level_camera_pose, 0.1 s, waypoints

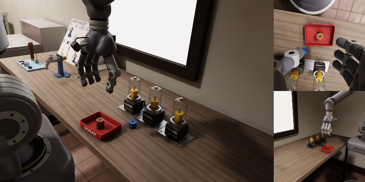R -107 291 661, 0 100 0, -76 0 65, 69, tips 0 -47 176, 30 45 178, 0 45 178, -30 45 178. Camera 485, 3 43 90, 100 -6 0
R473573415500600500424500565069t500500500i500500500m500500500r500500500

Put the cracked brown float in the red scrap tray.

done
